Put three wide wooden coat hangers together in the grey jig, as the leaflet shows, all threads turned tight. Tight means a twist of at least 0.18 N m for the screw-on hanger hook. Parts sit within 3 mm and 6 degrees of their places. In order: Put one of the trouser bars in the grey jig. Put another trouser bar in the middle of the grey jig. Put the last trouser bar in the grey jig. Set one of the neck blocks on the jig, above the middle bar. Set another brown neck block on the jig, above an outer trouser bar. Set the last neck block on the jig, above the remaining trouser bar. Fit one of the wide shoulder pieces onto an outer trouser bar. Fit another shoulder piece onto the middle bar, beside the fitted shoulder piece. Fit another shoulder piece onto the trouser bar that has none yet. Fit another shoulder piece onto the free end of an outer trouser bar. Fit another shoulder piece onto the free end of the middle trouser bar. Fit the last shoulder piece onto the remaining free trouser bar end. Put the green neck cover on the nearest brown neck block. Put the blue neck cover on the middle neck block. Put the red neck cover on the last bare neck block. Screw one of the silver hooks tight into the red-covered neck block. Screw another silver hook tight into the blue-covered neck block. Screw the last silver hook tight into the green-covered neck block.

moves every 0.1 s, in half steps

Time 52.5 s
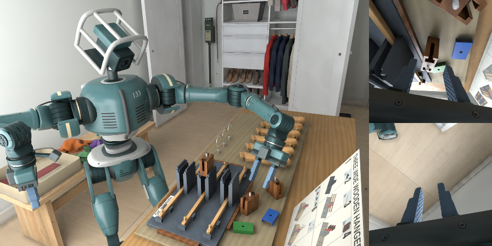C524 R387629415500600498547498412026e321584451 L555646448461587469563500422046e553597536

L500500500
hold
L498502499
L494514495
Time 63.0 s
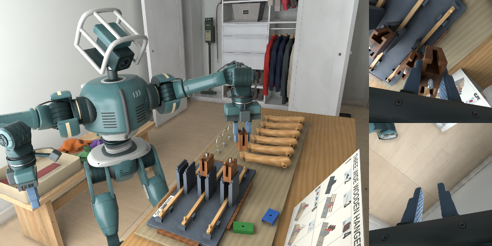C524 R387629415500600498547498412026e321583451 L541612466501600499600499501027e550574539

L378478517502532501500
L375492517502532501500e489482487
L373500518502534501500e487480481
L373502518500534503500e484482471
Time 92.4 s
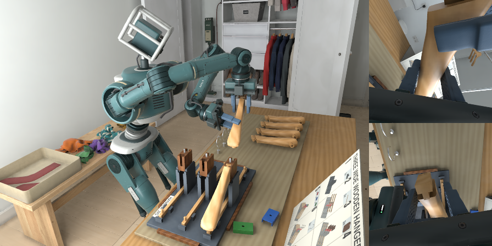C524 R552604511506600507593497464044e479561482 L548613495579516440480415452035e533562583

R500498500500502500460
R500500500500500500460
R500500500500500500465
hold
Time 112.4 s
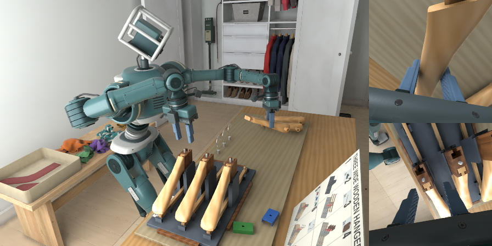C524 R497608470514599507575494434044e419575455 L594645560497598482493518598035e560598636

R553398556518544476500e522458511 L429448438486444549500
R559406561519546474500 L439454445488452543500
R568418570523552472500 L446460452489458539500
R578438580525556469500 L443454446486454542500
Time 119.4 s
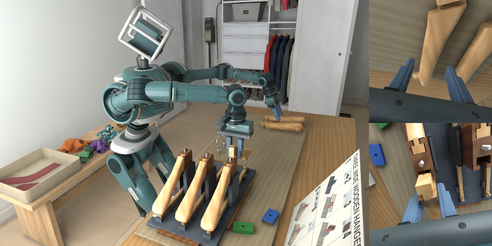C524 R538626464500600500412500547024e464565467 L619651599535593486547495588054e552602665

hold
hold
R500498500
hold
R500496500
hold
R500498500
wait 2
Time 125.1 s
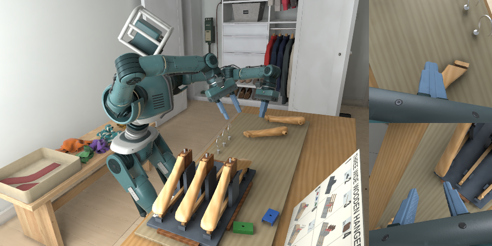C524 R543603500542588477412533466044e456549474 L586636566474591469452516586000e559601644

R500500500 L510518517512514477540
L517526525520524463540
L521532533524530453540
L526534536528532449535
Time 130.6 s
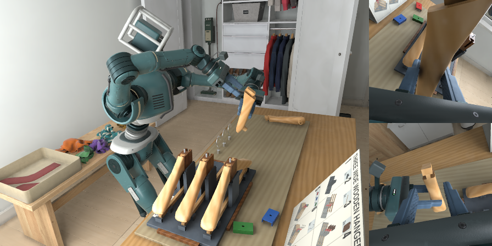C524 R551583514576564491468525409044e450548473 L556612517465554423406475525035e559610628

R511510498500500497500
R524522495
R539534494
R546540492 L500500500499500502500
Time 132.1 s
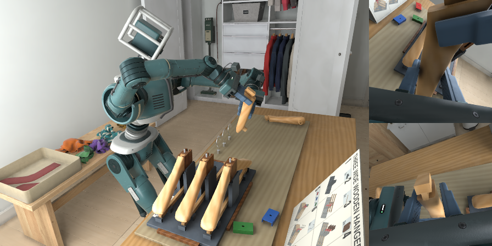C524 R562593513577563491469526409027e459552473 L556612517465553423407475525035e559610628

hold
hold
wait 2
L499498502500500500523
hold
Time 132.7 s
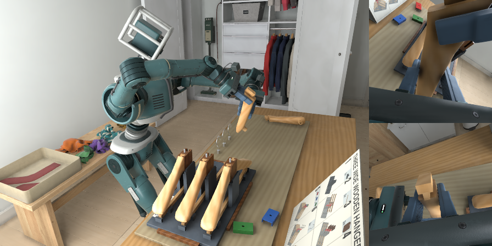C524 R562593513577563491469526409024e459552473 L556612517465553423407475525038e559610628

hold
hold
hold
hold
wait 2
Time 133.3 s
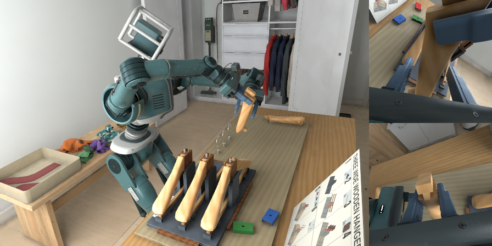C524 R562593513577563491469526409024e459552473 L556612517465553423407475525058e559610628

L506494512
L514484525
L523468547
R498500499502502501500 L530464564501504496496
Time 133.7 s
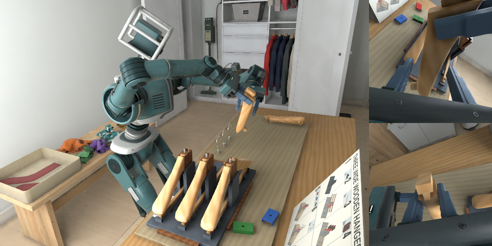C524 R562593513577563491469526409024e459552473 L558609522465553423407475525058e559609632

R488506489506512505500 L542486578505518484500
R476514475511524508500e492492501 L555518588510534470500
R459526458520542517500e486490499 L561538592512544459500
R447534444529556524500e484496495 L565548597513550455500
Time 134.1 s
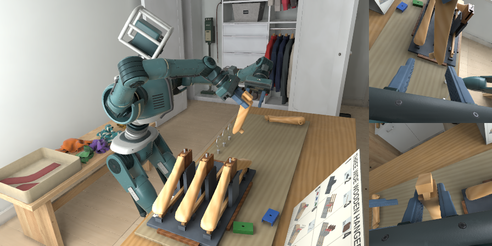C524 R558595509573567486456530415024e458551473 L568609538462562432409488540054e559606638

R438538439534564525500e483502490 L568552597514552453500
R435540437533566527500e482506487 L570554597514552453500
R433540439533566527500e483508485 L570552597514550451500
R435540440534566528500e482512484 L572552598516550452500
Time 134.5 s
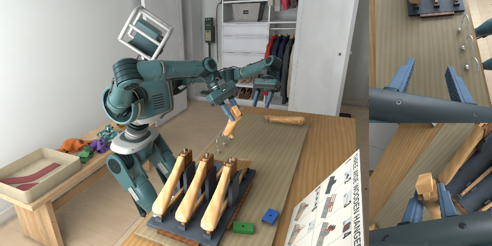C524 R543605494545586476415534460024e454552470 L584621562467583455434513574054e559603642

R434538441534566528500 L572550598514552453500
R433538443534566528500 L573550596514552453500e495492531
R435538447534566525500 L576548596516550452500e492494538
R436538448533564527500 L574546595516550452500e491494543
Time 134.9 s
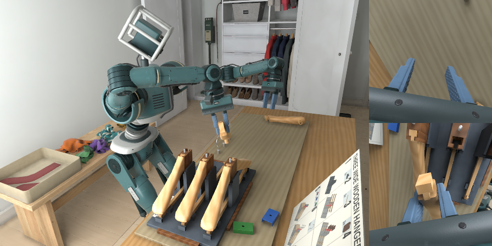C524 R531612483520597483402521506024e449556466 L598630580482594472467521592054e558601648

R444540454528556523500 L574548595514550453500
R456542465524544518500 L576546593513550452500
R474542481514526511500 L577544591513550452500
R492534494 L576542589514550453500
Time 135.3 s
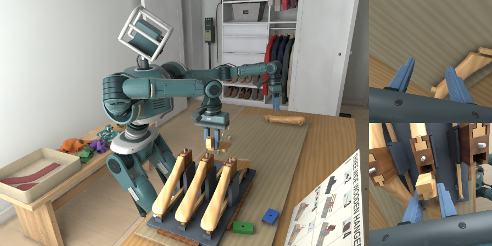C524 R520623474501600500411501546024e446562462 L616641603512598485515513598054e554602660

R500520500 L572540585513548455500
L563536576511542461500
L542530551507528473500
L521526523505514486500
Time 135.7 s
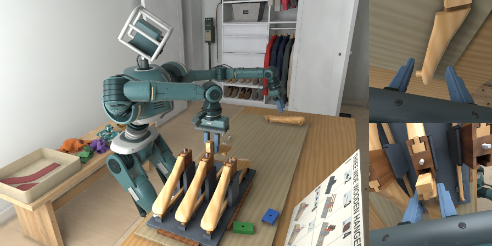C524 R520625474500600499411501546024e446563461 L629649619534593487545496589054e549605669

L508516506
hold
L500500500498500499500
hold
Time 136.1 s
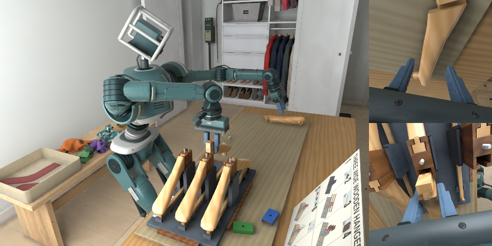C524 R520625474500600499411501546024e446563461 L630651619536592487547494588054e549606670

hold
hold
R500500500
R500502500 L501506498
R500506497 L505514496e504496495
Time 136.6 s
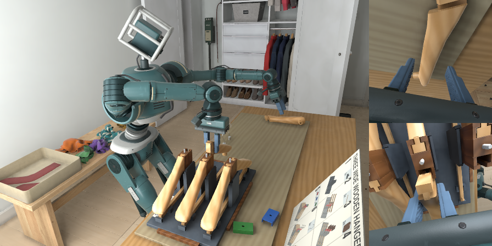C524 R520625474500600499411501546024e446563461 L630652619536592486547495588054e548606670

R500512497 L509528494
R500522497 L515542493500500503500
R500530497 L516550492
R498534499e500524490 L516544492
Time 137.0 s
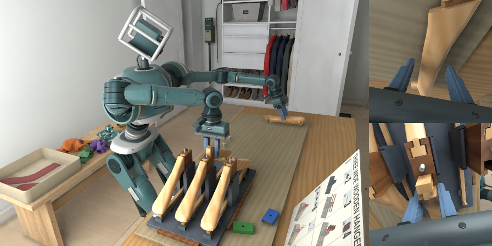C524 R520631473500600499411501546024e447565460 L633661618534593487547495588054e550608666

R500532500e501528488 L514532495
R500526500 L510524497
R500520500 L506516499
R500516500
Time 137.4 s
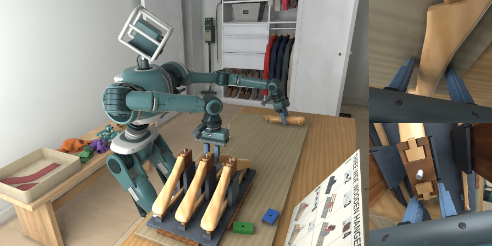C524 R520637473500600499411501546024e447569459 L635666617535593487547495588054e551610663

R500510500
hold
L500500500500500500460
L500500500500500500460
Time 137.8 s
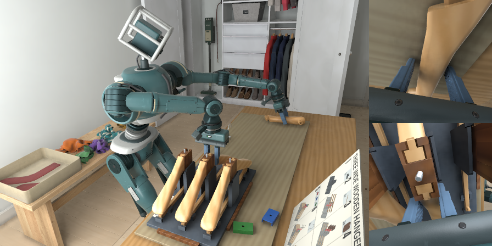C524 R520637473500600499411501546024e447570459 L635666617535593487547495588048e551610663

L500500500500500500460
L500500500500500500460
L500500500500500500464
hold
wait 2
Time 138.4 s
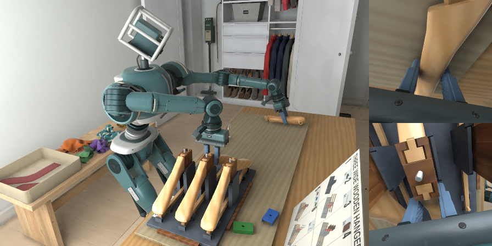C524 R520637473500600499411501546024e447570459 L635666617535593487547495588035e551610663

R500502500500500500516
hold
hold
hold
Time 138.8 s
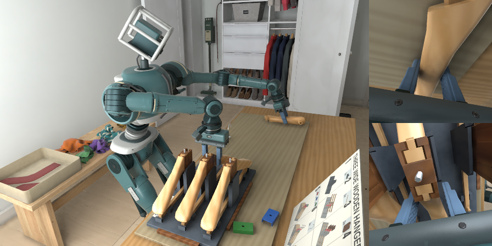C524 R520638473500600499411501546040e447570459 L635666617535593487547495588035e551610663

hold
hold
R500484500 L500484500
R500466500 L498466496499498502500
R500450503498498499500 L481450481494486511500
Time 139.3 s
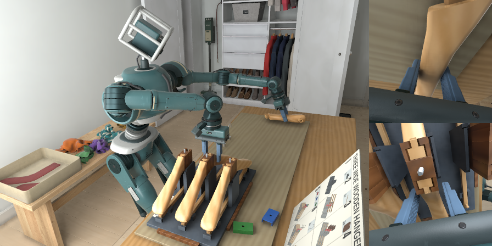C524 R520634473500600499411501546040e447568459 L635663617534593487547495588035e551609663

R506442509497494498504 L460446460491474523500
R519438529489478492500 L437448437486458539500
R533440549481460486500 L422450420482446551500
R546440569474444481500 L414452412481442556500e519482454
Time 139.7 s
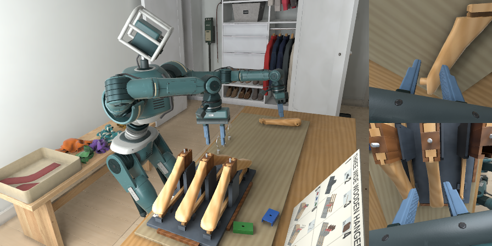C524 R525620481510599490404512526044e448563462 L620650602510598482512516598030e554606657

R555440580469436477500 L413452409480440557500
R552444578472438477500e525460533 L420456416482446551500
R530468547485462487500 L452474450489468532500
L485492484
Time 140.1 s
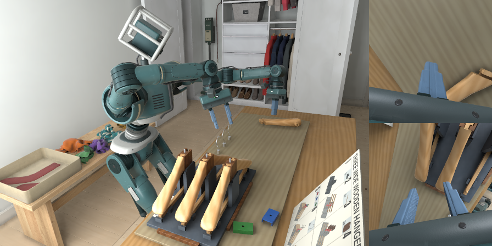C524 R533610494527594480404525488044e453555468 L607643588489595472475525594000e557605651

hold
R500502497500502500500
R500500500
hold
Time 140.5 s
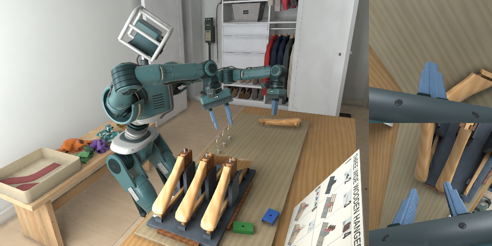C524 R533610494527594480404525488044e453555468 L608643588488595472476525594000e557605651

L502500501500500500540
L506502509503506492540
L513506522507516483540
L522514541513528469540
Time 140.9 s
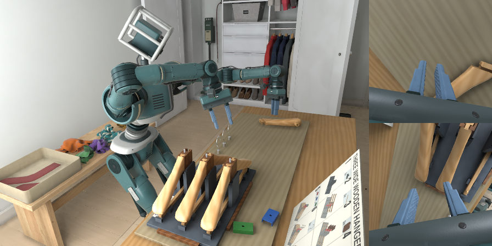C524 R533610494527594480404525489044e453555468 L609643591493597475482523596017e556604652

L531518555517536460538
L534518558518538459500
L534514552520536460500
L535514553519536457500
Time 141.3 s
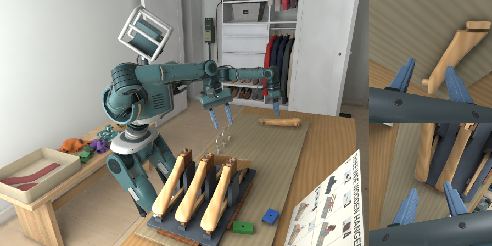C524 R533610494527594480404525489044e453555468 L617647603520597488518508598055e553605661

L534516555519538457500
L525520541513528469500
L513520519506514485500
L504514505
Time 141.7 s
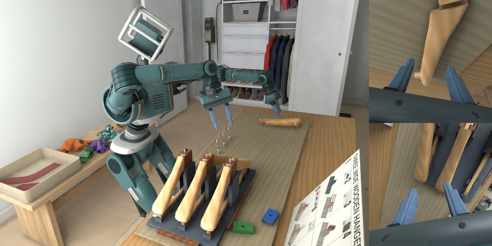C524 R533610494527594480404525489044e453555468 L621651611536593491535496594055e549606669

hold
L500502500500500500500
hold
hold
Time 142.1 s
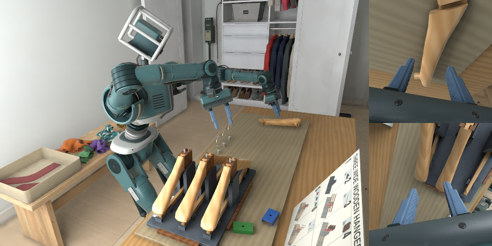C524 R533610494527594480404525489044e453555468 L621652611536593491535495593055e549606669

L503508500
L507518500
L514536498
L518548496
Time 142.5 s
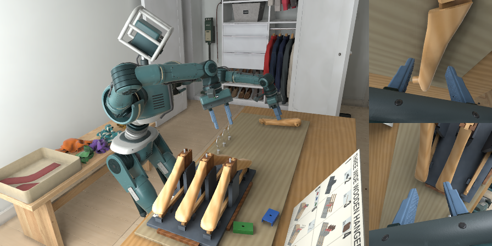C524 R533610494527594480404525489044e453555468 L623657610536593491535495593055e549608668

L518548496e504510488
L514540498500500497500
L511528498
L508522499
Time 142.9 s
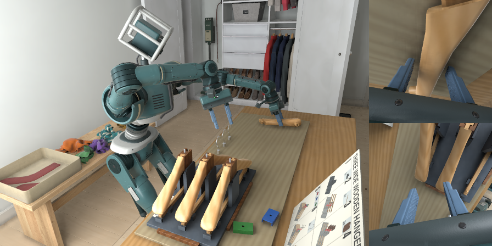C524 R533610494527594480404525489044e453555468 L626665610537592491535495593055e550610666

hold
L503504500
L500500500500500500494
hold
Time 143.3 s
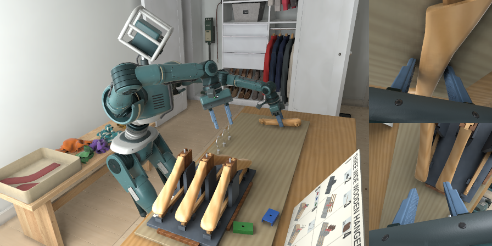C524 R533610494527594480404525489044e453555468 L627666610537592491535495593049e550610665

L500500500500500500494
hold
L500500500500500500494
hold
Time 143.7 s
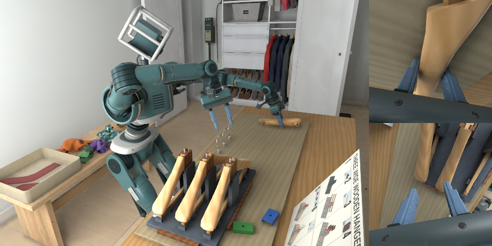C524 R533610494527594480404525489044e453555468 L627666610537592491535495593038e550610665

L500500500500500500494
hold
hold
hold
R504494511495492496500 L500484500500500500494
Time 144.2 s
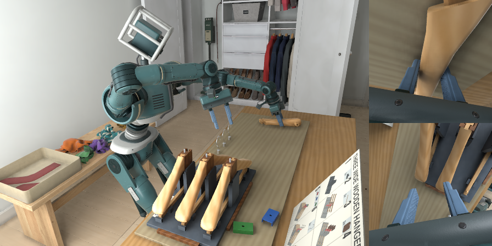C524 R533610494527594480404525488044e453555468 L627666610537592491535495593035e550610665

R511484523490482493500 L497468498499498502500
R520470544481468489500 L483452485494490511500
R528458563475454484500 L465446467489478522500
R533450577470446480500 L443448443483464537500
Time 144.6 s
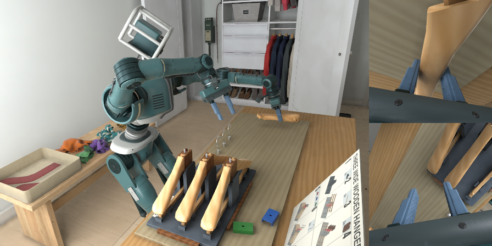C524 R538603505543587475414530459044e455552472 L621656605528595489524504597035e551608664

R535446583467442478500 L426450425477452548500
R536444586467440478500e514468538 L417450414475448554500e519488457
R538444587467440478500 L415450413474448555500e516488462
R536444589467440478500 L415448413474448555500
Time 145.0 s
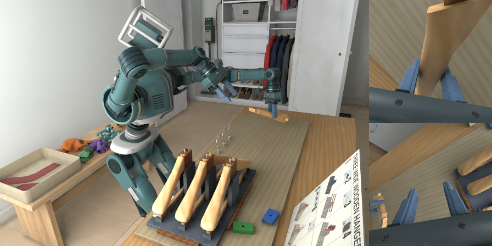C524 R546591524566572479447525419044e459545479 L604645587496597475480523595035e555606655

R536446586467442478500 L416446411474446555500
R535458573471450481500 L416446411474446555500
R534474555479462485500 L419444411474446555500
R530496530489480492500 L420444409474446555500
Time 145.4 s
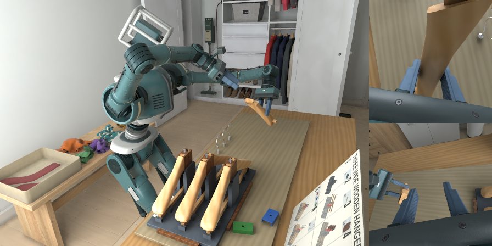C524 R553583538580560490479513403044e463543484 L587633568474584452436523573035e556608651

R526510509497492498500 L423442409472446554500
R516510499 L425440410472446554500e493518512
Re499498502 L426440411472448554500
L430444416474448553500
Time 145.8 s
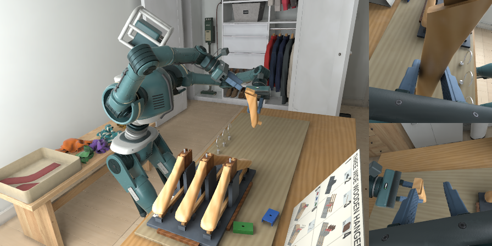C524 R556585538580560491480512403044e465544485 L573623551469563429410506544035e555612653

L437446424476452549500
L453460443480464537500
L470474463487478525500
L486488482493488512500
